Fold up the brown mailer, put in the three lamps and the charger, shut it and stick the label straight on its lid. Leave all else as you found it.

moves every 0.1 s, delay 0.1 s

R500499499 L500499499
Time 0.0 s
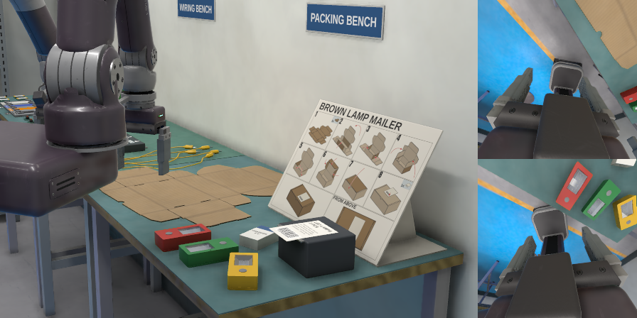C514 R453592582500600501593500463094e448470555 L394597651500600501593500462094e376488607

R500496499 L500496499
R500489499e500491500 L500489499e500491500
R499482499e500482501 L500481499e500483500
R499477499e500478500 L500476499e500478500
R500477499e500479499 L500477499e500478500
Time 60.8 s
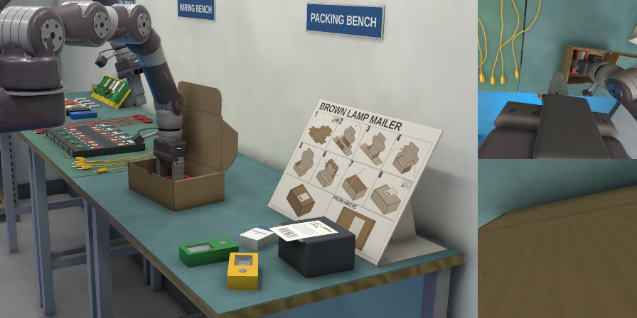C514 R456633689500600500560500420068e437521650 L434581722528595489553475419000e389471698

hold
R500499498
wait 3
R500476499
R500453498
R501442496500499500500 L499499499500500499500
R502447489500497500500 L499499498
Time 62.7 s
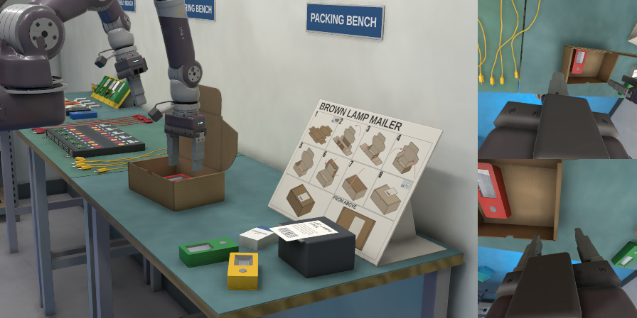C514 R473608642499600502581502441071e456485623 L434581721529595489552474419000e388471698

R518500446501491500500e523497464
R517500445501491499500e522498462
R517501445500491499500e520499461
R517501446500490499504e518501460
R517501446500490499500e515502458
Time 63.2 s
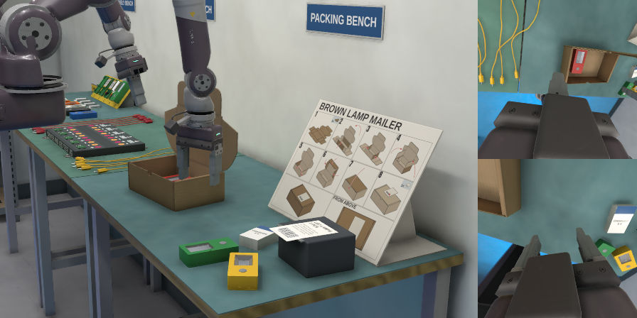C514 R483608614499600503589503455077e467484602 L434581721529595489552475419000e388471698

R517501446500491499500e513503458
R517501446499491499500e511504459
R517501446499491498505e509505459
R517501446499491498500e506505460 L499499500
R517501446499491499500e504506461
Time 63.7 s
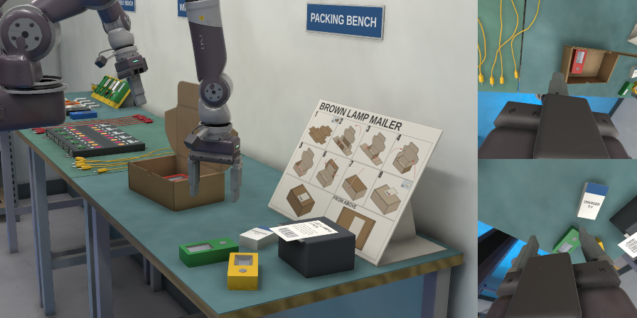C514 R492609586500600504596502471082e472485580 L434581721529595489552475419000e388471698

R518500445498491499500e503508463
R518501446498491499500e501508464
R517502446498491499500e501512466
R517506448498491500500e502517469
R513520459498491500500
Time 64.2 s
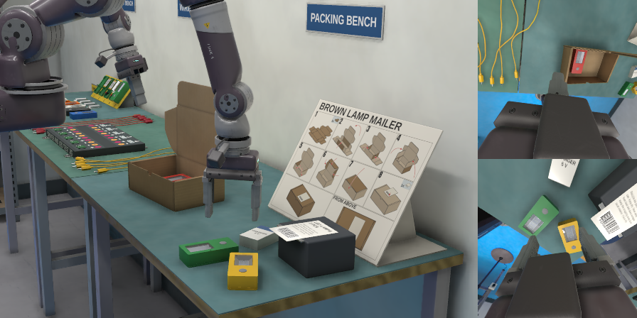C514 R502610558500600502599501488082e473491561 L434581721529595489552475419000e388471698

R509533472498492499500
R503526486499495499500
hold
hold
R499498500
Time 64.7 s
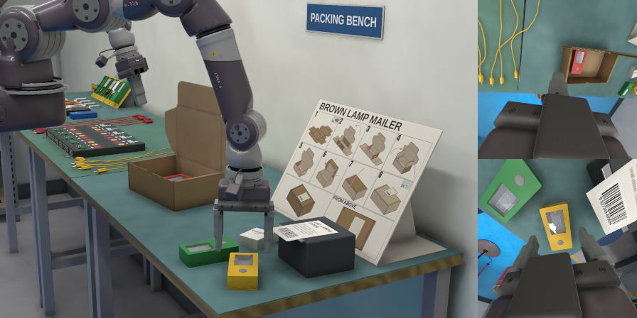C514 R506621548500600501600500497082e475501556 L434581721529595489552475419000e388471698

R500501499
R500511498499499500500
R500521497
R499525498
R499522499500500499480
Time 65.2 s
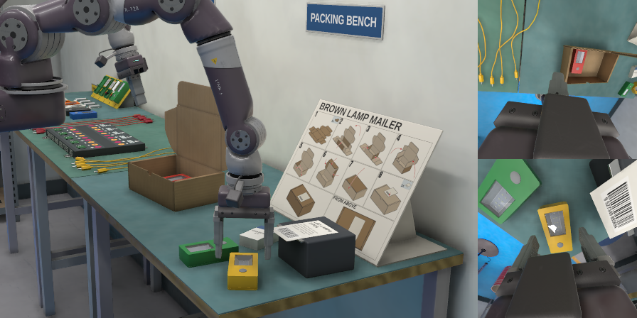C514 R506627547499600500600501498082e477508555 L434581721529595489552475419000e388471698

R499515500
R499509500
hold
R499500500
hold
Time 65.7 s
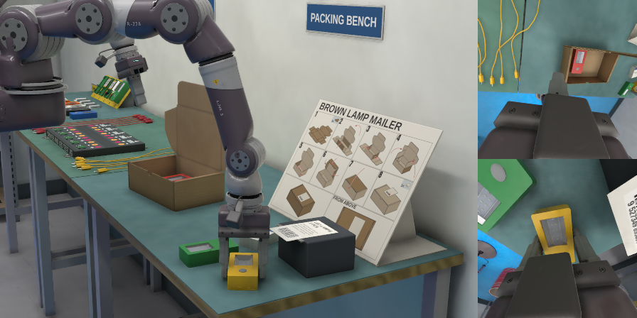C514 R506633547500600500600500498062e477513555 L434581721529595489552475419000e388471698

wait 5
R498499501
R498498502
hold
hold
hold
R499499500500500500497
hold
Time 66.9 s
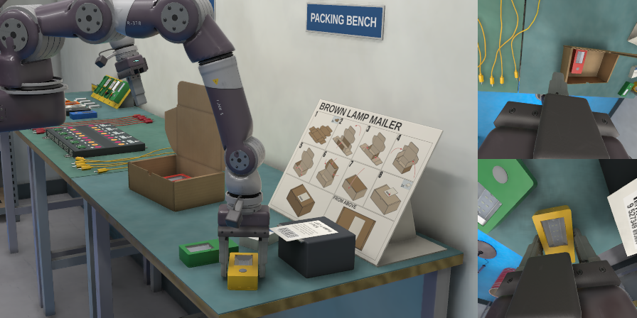C514 R506633547500600500600500498062e477512555 L434581721529595489552475419000e388471698

R499499500500500500497
hold
R499499500500500500497
hold
R499496500
R499491500
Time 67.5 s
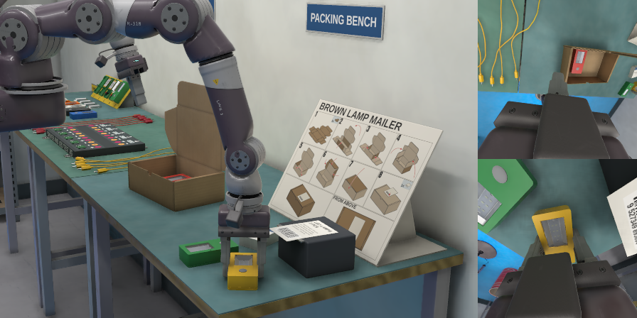C514 R506633547500600500600500498055e477512555 L434581721529595489552475419000e388471698

R499478500
R498462500
R497451503500501500500
R496448509500504500500
R492459521500507500500
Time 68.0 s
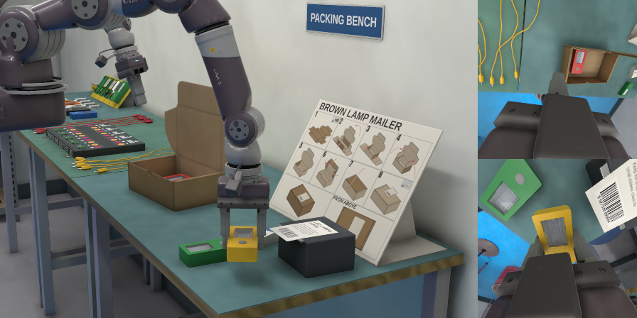C514 R505614549501600500600499495055e474495557 L434581721529595489552475419000e388471698

R488476537501509500500
R485490547501511501500
R483496551501511501500
R482499552502511501500
R483499552502511500500
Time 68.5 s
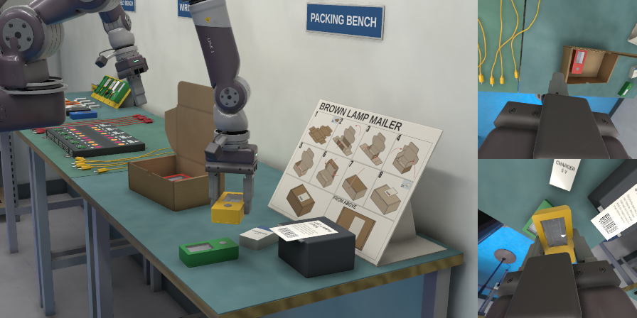C514 R498608572500600501597500477055e472486573 L434581721529595489552475419000e388471698

R483499551501511500500
R483500551501511501500
R483500552502511501500
R483500552501511501500
R483499551501511501500
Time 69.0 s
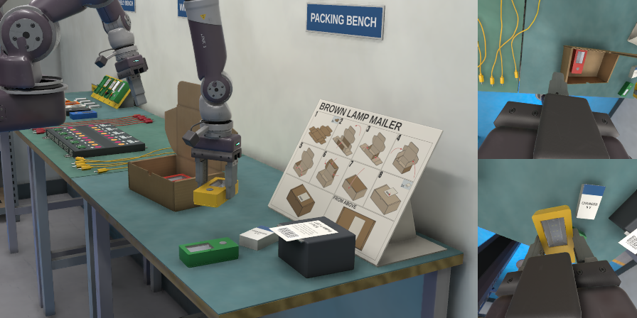C514 R490608599500600502590501457055e470484593 L434581721529595489552475419000e388471698

R483499551501510501500
R483500552500510501500
R484500552499511501500
R484499552499511500500
R484499551500511500500
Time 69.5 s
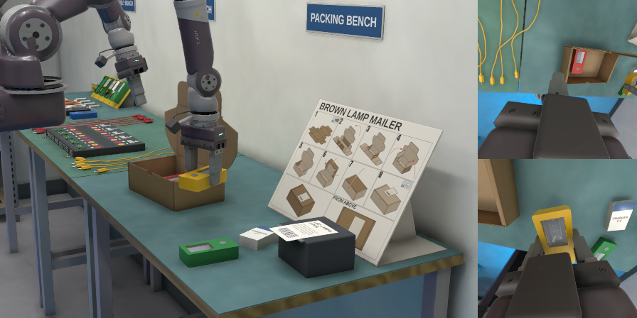C514 R481609626499600501580501440055e462485614 L434581721529595489552475419000e388471698

R484500551500511500500
R483500551499511500500
R483500552499511499500
R483500552500511499500
R484500551501510500500
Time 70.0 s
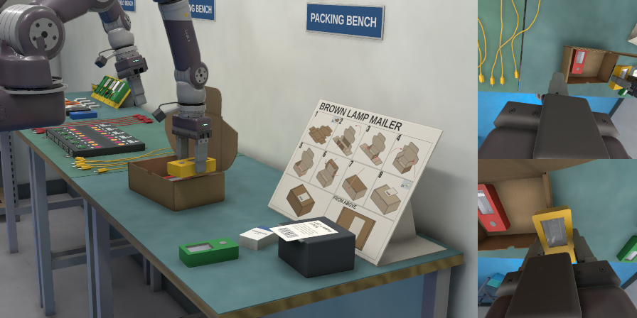C514 R473609654500600499566499425055e451489631 L434581721529595489552475419000e388471698

R484500551501508500500
R487500540501505500500
R493499520
hold
hold
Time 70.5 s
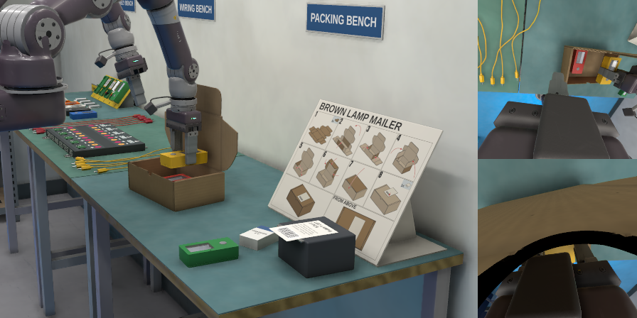C514 R468609670500600500560500420055e445493639 L434581722529595489552474419000e388471698

hold
hold
hold
R500499499
hold
R500499498
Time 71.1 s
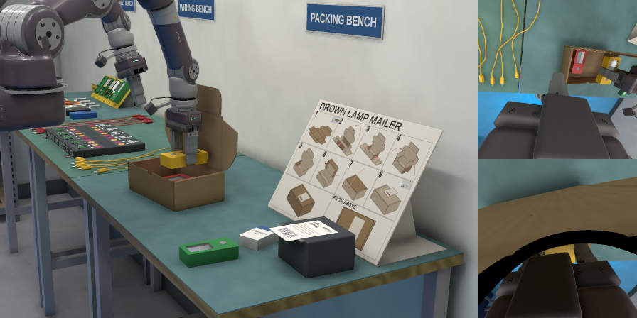C514 R468609670500600500560500420055e445493639 L434581722529595489552474419000e388471698

hold
hold
R501518500
R503537502
R504544502500501500500
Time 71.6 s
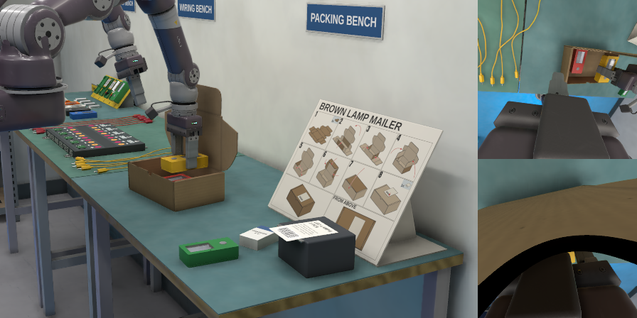C514 R468617670500600500560500420055e447501640 L434581721529595489552475419000e388471698

R504540501
R502531500
R500520499
R499511499
R500506499
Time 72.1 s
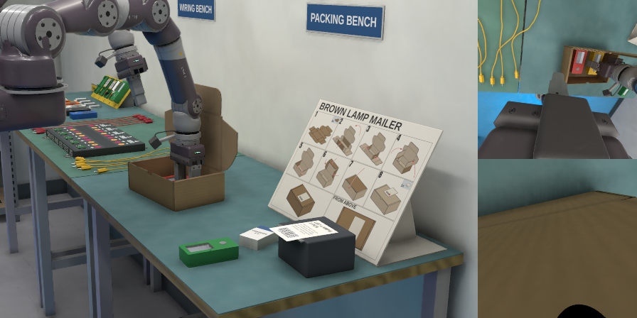C514 R469632671500600500559500420055e449514642 L434581722529595489552475419000e388471698

hold
R500502499500500500512
hold
hold
hold
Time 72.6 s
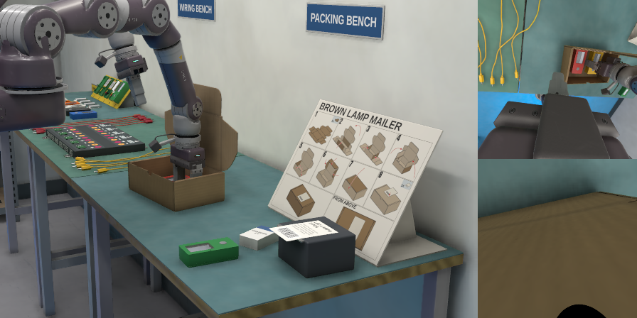C514 R470633671500600500559500420067e449516642 L434581722529595489552475419000e388471698

hold
hold
hold
R499476499
R500452498
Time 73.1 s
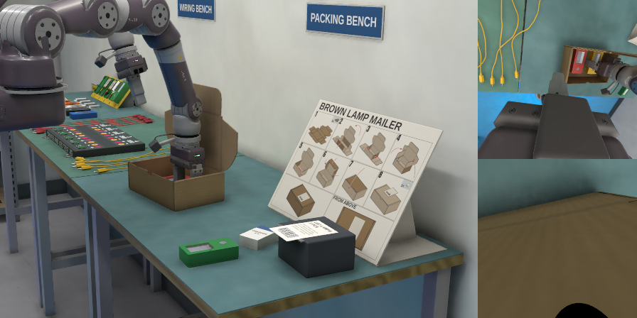C514 R470630671500600500559500420067e448512642 L434581722529595489552474419000e388471698

R501442496500499500500
R504447490499498500500
R513463475499497500500
R521480461500497501500
R526493452500496501500
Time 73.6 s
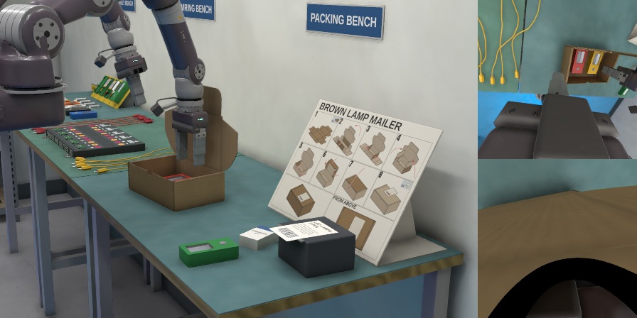C514 R475608662500600501562500422067e450491633 L434581722529595489552474419000e388471698

R528499450499496500503
R528501449499496500500
R527501450500496500504
R527501450500496500500
R527501450499496500506
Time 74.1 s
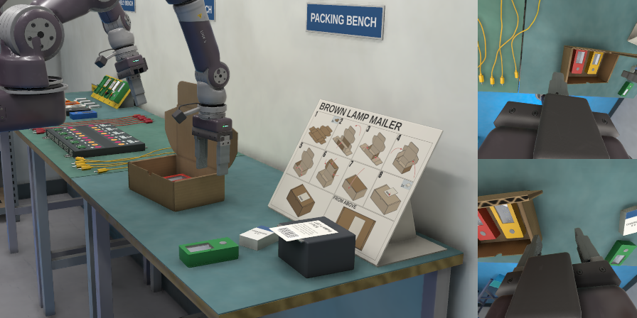C514 R490608636500600501568501427067e462489617 L434581721529595489552474419000e388471698

R527501450499496500500
R527501450499496499500
R527501450500496499500
R527501450500496499500
R528502450499496500500
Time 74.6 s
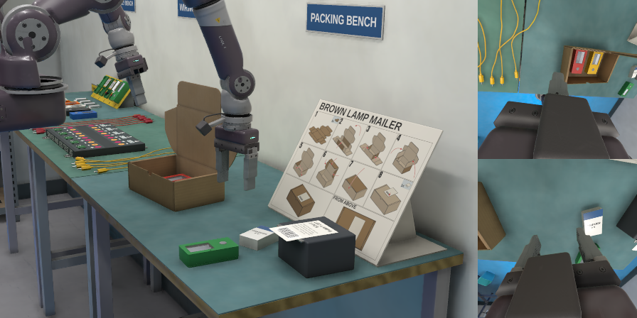C514 R505609610500600501573501432073e472491599 L434581721529595489552475419000e388471698

R526506452499496500500
R521521463499496499500
R513534475499497499500
R506526487500498499500
R502510495500499499500
